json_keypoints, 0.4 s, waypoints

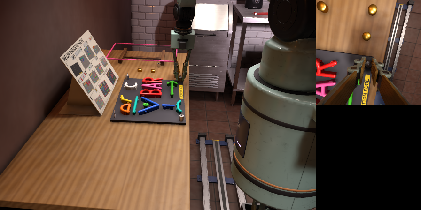R 324 -739 43, 0 0 -100, -100 -4 0, 18. Base. Camera 330 779 694, 6 -87 -48, -100 -8 2
{"arm": {"points": [324.1, -739.4, 163.1, 342.9, -738.8, 43.1, 305.4, -740.1, 43.1]}, "base": [0.0, 0.0, 0.000]}

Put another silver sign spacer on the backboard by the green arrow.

{"arm": {"points": [324.6, -739.6, 163.2, 348.5, -738.5, 43.2, 299.7, -740.2, 43.3]}, "base": [-0.1, -0.1, 0.000]}
